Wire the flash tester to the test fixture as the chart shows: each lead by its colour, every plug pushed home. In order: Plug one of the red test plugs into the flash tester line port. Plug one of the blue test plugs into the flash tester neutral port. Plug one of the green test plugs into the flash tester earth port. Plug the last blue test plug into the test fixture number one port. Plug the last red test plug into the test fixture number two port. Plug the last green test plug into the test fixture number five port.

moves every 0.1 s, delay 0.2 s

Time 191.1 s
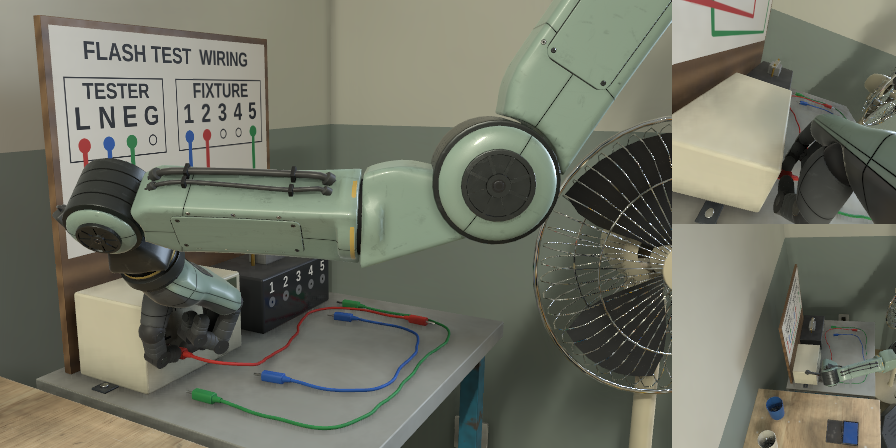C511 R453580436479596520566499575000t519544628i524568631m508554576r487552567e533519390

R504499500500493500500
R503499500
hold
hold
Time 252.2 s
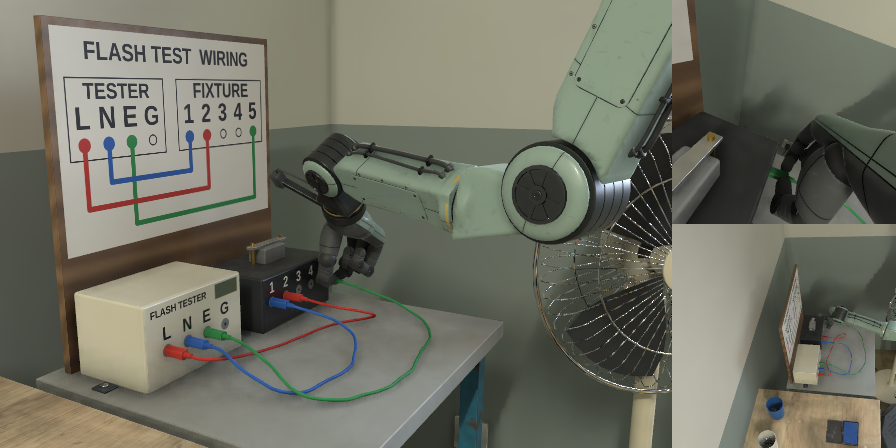C511 R500579514477596516556500583001t522541629i525569632m508554576r486551568e558525413

Rt500497501m500500507r500497508
Rt500501500i499500500m500500507r500499507
Rt500503500i500499500m500499506r500500505
Rm500499505r500500503
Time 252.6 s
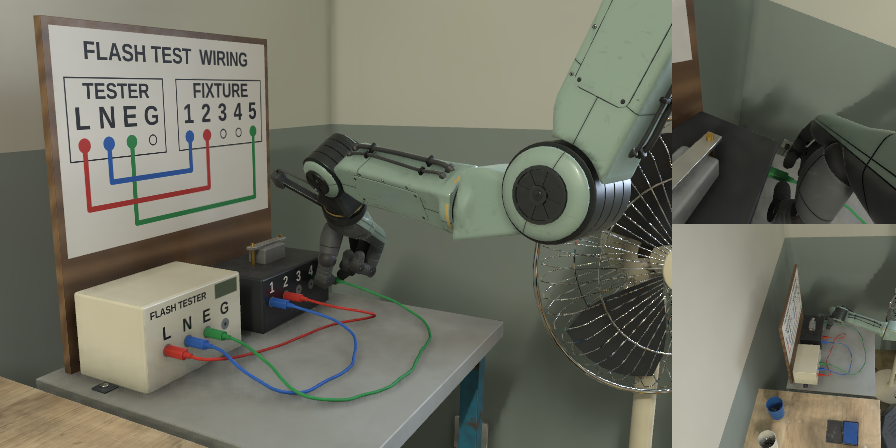C511 R500579514477596516556500583011t522535628i524576630m508553582r487549574e558525413

hold
Rr500500501
R501498500
R503490499
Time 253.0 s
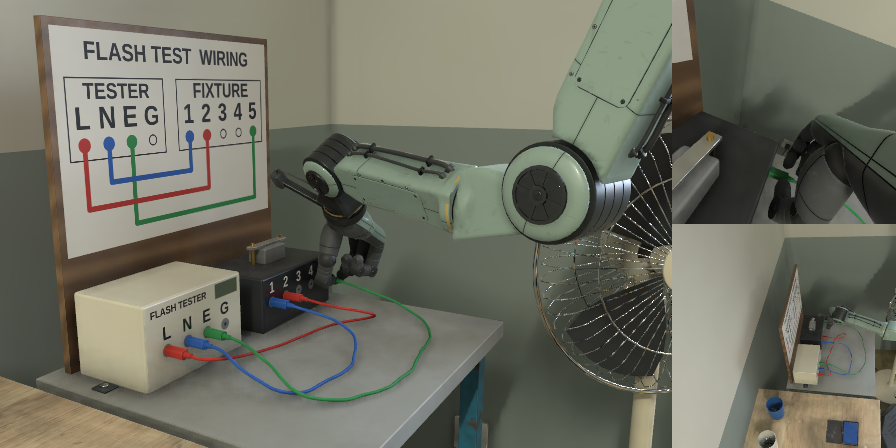C511 R500579514477596516556500583007t522537628i524576630m508552589r487548579e558525413

R505481497500499501500t500497500i499502500
R511474493502497503500t500493500i499506500
R517471490503495505500t500491501i499509500
R522470489504493507500t500490501i499510500
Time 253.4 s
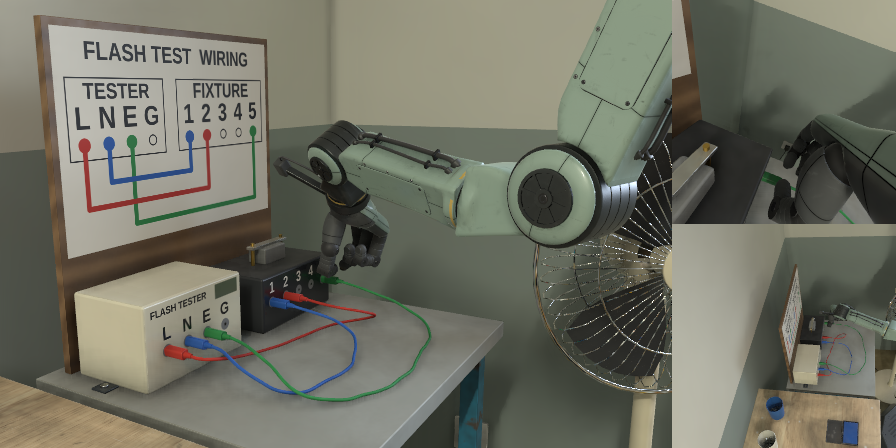C511 R501573513475595517555500583009t522536628i523577630m508552589r487549580e559526412

R524470488505491509500t500493501
R524471488505491510500t500496500
R523473488504492509500
R518478491503493507500
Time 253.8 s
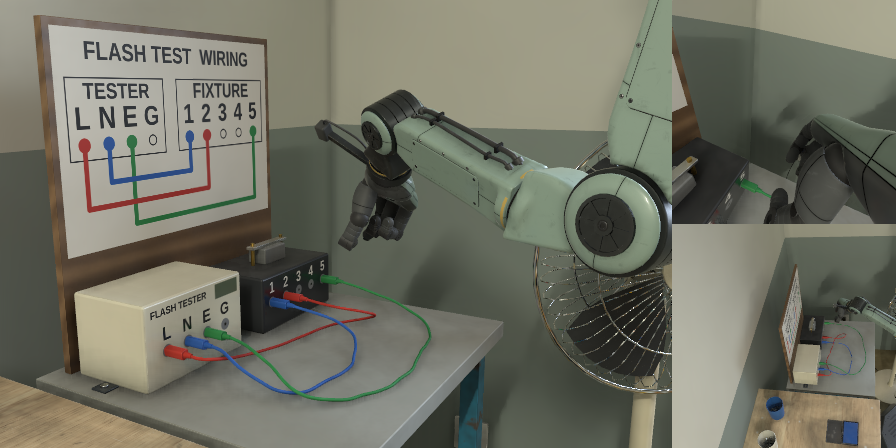C511 R510560507462591519545500589026t522525629i522588630m508552589r487549580e571530402

R512485494502495506500
R506493497
R501498499501499501500
hold
